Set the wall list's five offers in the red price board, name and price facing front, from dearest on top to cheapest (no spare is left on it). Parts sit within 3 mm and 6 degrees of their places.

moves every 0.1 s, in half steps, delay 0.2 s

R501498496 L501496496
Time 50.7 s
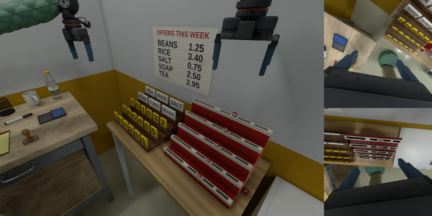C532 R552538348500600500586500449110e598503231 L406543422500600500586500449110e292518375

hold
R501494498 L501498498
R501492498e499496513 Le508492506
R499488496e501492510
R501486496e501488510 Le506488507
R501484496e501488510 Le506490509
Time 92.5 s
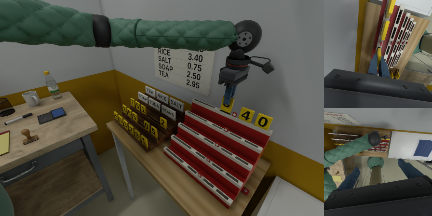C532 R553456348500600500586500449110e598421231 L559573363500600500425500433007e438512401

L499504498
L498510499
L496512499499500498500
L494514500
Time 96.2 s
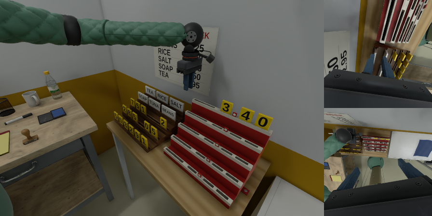C532 R553456347500600500586500449110e598421231 L524575403501600500425500434022e395512415

L428532580
L430534577
L432536577
L443536563e470514498
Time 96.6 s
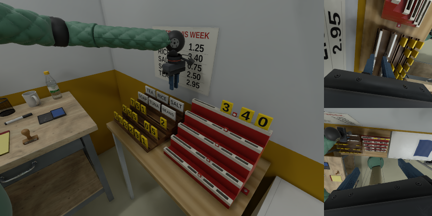C532 R553456348500600500586500449110e598421231 L509583421500600500425500434022e381514416

L455536548
L474526528
L487520512
L495510504
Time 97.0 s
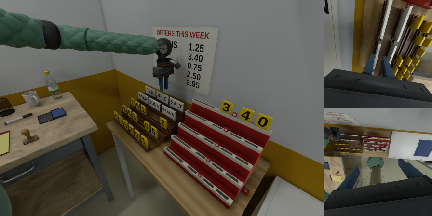C532 R553456348500600500586500449110e598421231 L499591434500600499425500433022e374516415

L496504499
hold
hold
hold
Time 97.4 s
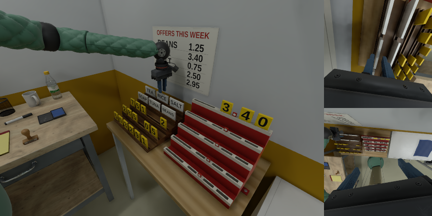C532 R553456348500600500586500449110e598421231 L498593435500600500425500434022e374517415

L496508499
L498520499
L498532499
L498534501
L498530499
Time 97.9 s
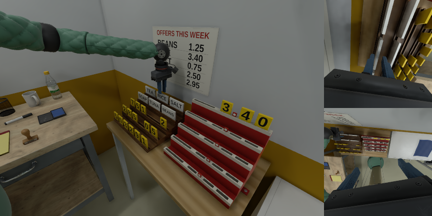C532 R553456348500600500586500449110e598421231 L498597435500600500425500434022e374519415

L498520499
L498510499
hold
hold
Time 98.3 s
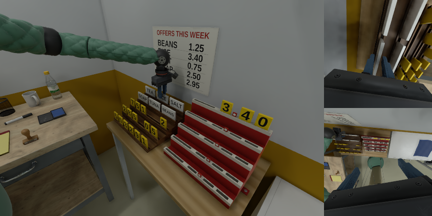C532 R553456348500600500586500449110e598421231 L498603435500600500425499434022e375521414

L498496499502500499478
hold
hold
hold
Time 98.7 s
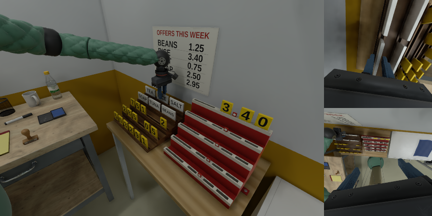C532 R553456348500600500586500449110e598421231 L498603435500600501425500434008e375521414

hold
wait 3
L498482499
L498464499e511486503
L499434496e512472507
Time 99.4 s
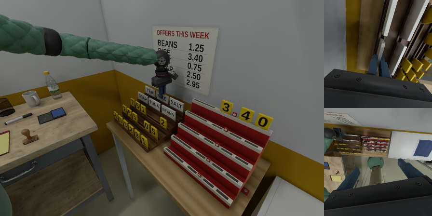C532 R553456348500600500586500449110e598421231 L498603435500600501425500434007e375521414

L500410494e508464508
L510396485e517462508
L523402469e531468506
L540418450e547476504
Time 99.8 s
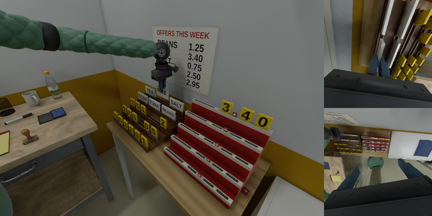C532 R553456348500600500586500449110e598421231 L498588434500600501425501433007e374513416

L554434431e561482502
L563460421e572494499
L567474418e578502495
L569482413e583506492
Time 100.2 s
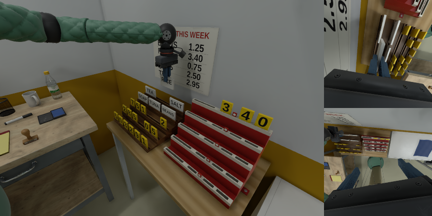C532 R553456348500600500586500449110e598421231 L508572423500600501425500434007e383507417

L566484416e584506489
L566488414498500499500e588510486
L566488414e585512483
L566492416e590510480
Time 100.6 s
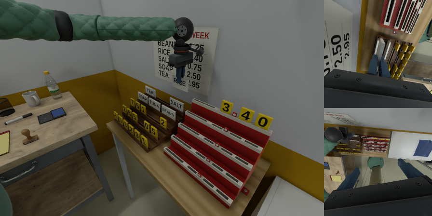C532 R553456348500600500586500449110e598421231 L523569404500600501425500434007e399507415

L565498418
L554506431
L542512443
L524516466
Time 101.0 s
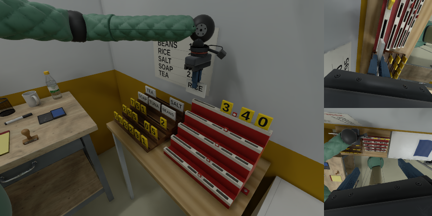C532 R553456347500600500586500449110e598421231 L538569387500600500425500433007e415509411

L508514483
L499508496
hold
L498498499
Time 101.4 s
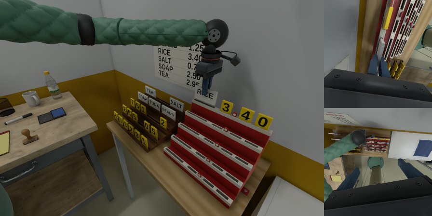C532 R553456348500600500586500449110e598421231 L543572380500600500425500433007e419512409

hold
hold
hold
L496500499502500501500
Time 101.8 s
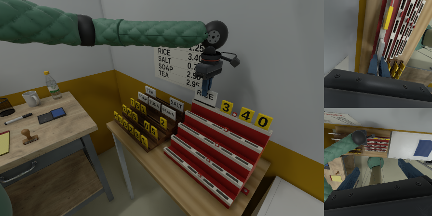C532 R553456348500600500586500449110e598421231 L543573380500600500425500433007e420512409

L496502501
L496508501
L496512499
L498514499
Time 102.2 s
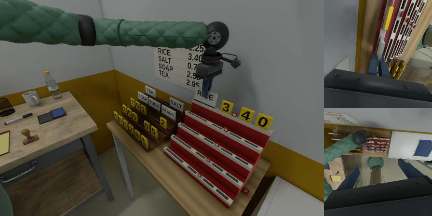C532 R553456348500600500586500449110e598421231 L543574380499600501425500433007e420512409

L498512499
L498508499
L498502499
hold
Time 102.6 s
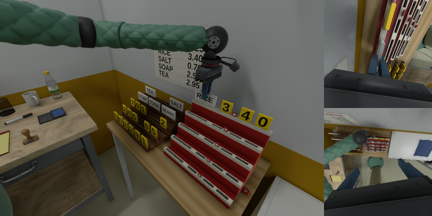C532 R553456348500600500586500449110e598421231 L543577380499600501425500433007e420514409

L496498499
hold
hold
L498496499500500500510
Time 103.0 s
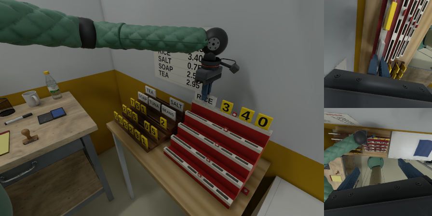C532 R553456348500600500586500449110e598421231 L543578380500600501425500433007e420514409

L498496499500500500506
hold
hold
hold
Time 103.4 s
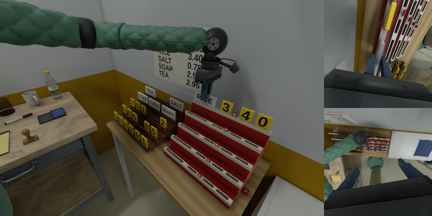C532 R553456348500600500586500449110e598421231 L543577380499600500425500434013e420514409

L496498499
hold
hold
hold
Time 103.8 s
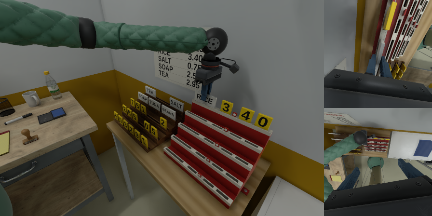C532 R553456348500600500586500449110e598421231 L543578380499600501425500434013e420514409

L498482499500500500509
L498468499e512486499
L498450499e511476501
L494444502e507476502
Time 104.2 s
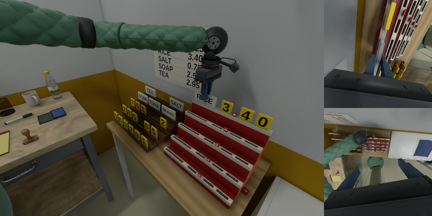C532 R553456348500600500586500449110e598421231 L543575380499600501425500434022e420512409

L480452510e493480506
L462472519
L439494533
L419510547
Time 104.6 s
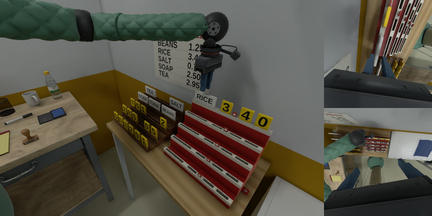C532 R553456347500600500586500449110e598421231 L540566382499600501425500434022e416507411

L410522551
L408528552
L414532548e422516509
L414534550500500500500e421510507
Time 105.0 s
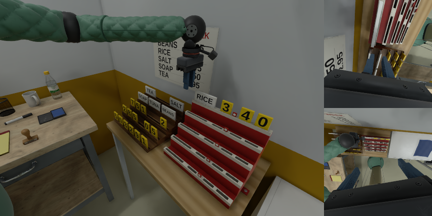C532 R553456348500600500586500449110e598421231 L522570393500600500425500434022e397510415

L412536551
L412536549
L412536549
L412536551
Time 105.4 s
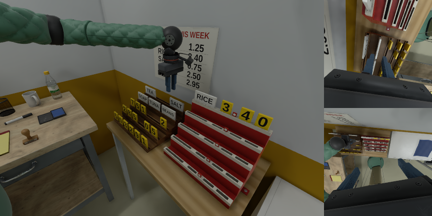C532 R553456347500600500586500449110e598421231 L504578404500600500425500434022e378512416

L412538551e430508494
L414538550
L414538550
L414540548
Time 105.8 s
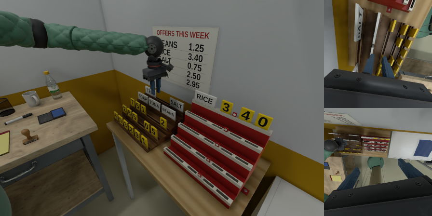C532 R553456348500600500586500449110e598421231 L486587416500600500425500434022e360513415

L418542547
L423544546e451512486
L437544536e464510489
L451540526e481512493
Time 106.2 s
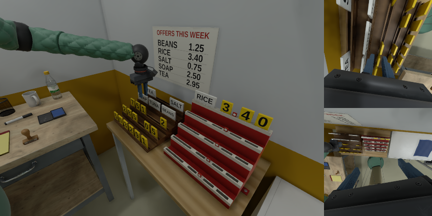C532 R553456348500600500586500449110e598421231 L468597426500600500425500434022e345516412

L471530514500500500500
L489516505
L496508501
hold
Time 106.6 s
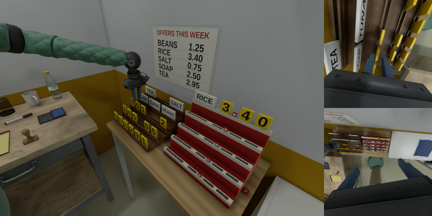C532 R552456348500600500586500449110e598421231 L461604430500600500425500434022e340517410

hold
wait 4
L501498498
hold
hold
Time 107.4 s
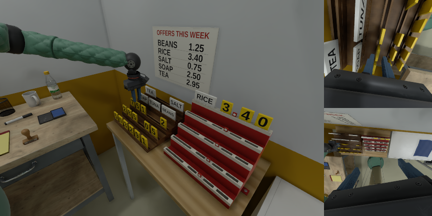C532 R552456348500600500586500449110e598421231 L461604431500600500425500434022e340517410

hold
L499508498
L499520498
L499530498
L499534498
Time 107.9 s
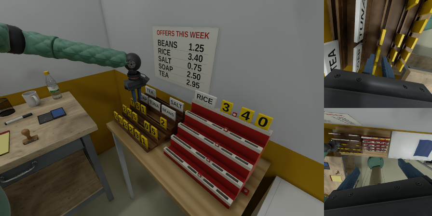C532 R553456348500600500586500449110e598421231 L462606431500600500425500434022e340518410

L499530498
L499520498
hold
L499500498
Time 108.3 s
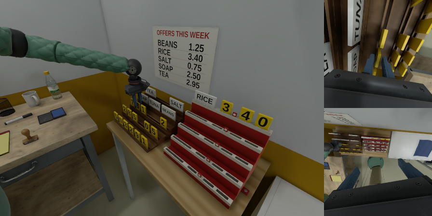C532 R553456348500600500586500449110e598421231 L462613431500600500425500434022e342522409

L499498498500500500478
hold
hold
L498496499
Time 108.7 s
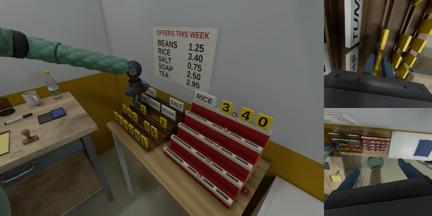C532 R553456348500600500586500449110e598421231 L462614431500600500425500434014e342522409

hold
hold
hold
L499482498
L499462498
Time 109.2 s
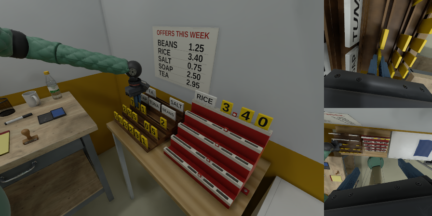C532 R553456348500600500586500449110e598421231 L461614431500600500425500434007e342522409

L501432496e506472509
L506408492
L519398480
L535402468
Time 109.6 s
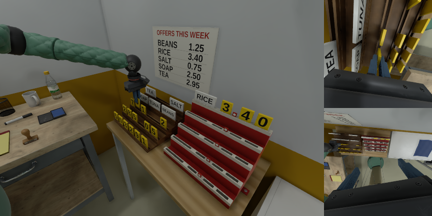C532 R552456348500600500586500449110e598421231 L462601430500600500425500434007e340516410

L553422450
L570442437e569490518
L581466426e584498519
L585480423e593506516
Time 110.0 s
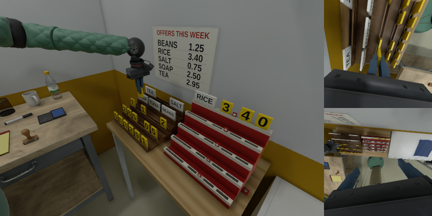C532 R552456348500600500586500449110e598421231 L473585421500600500425500434007e347511413

L584488421e592514512
L582488422e598514509
L582488422e597516505
L582488422e602514501
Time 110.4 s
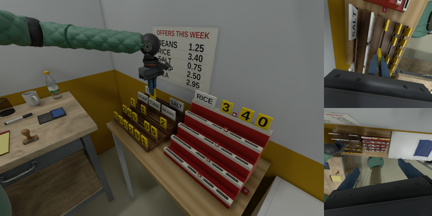C532 R553456348500600500586500449110e598421231 L491582405500600500425500434007e366512416

L580488422e601514497
L579490425e602510495
L583488424
L583488424
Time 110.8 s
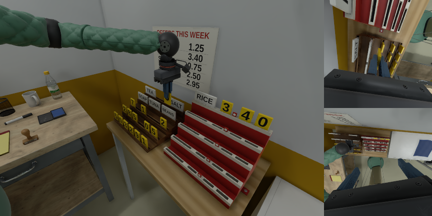C532 R553456347500600500586500449110e598421231 L509580388500600500425500434007e386514415

L581488424
L579490425
L582490422e608510471
L581492424e605506467
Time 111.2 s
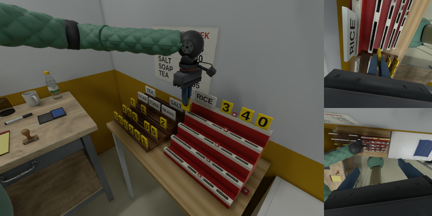C532 R553456348500600500586500449110e598421231 L527578372499600500425500434007e408516412

L579492425e604506463
L582494422e606512456
L581496424e603508453
L582498422
